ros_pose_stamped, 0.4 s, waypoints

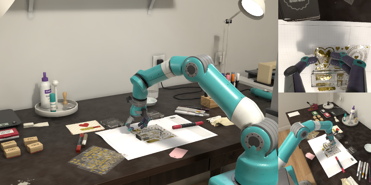R 204 -508 15, -5 -22 -97, -99 -8 7, 28, tips 0 -23 108, 10 19 109, -10 19 109. Camera 894 646 581, -50 -82 -29, -86 51 1
pose: {position: {x: 0.2038, y: -0.5079, z: 0.0150}, orientation: {x: 0.732, y: -0.671, z: 0.056, w: 0.100}}
gripper: {position: 0.0276}
thumb: {thumb_x: 0.0000, thumb_y: -0.0230, thumb_z: 0.1084}
index: {index_x: 0.0097, index_y: 0.0191, index_z: 0.1092}
middle: {middle_x: -0.0097, middle_y: 0.0189, middle_z: 0.1094}

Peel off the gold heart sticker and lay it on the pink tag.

pose: {position: {x: 0.2036, y: -0.5081, z: -0.0004}, orientation: {x: 0.733, y: -0.671, z: 0.053, w: 0.100}}
gripper: {position: 0.0232}
thumb: {thumb_x: 0.0000, thumb_y: -0.0202, thumb_z: 0.1079}
index: {index_x: 0.0097, index_y: 0.0171, index_z: 0.1089}
middle: {middle_x: -0.0097, middle_y: 0.0177, middle_z: 0.1084}
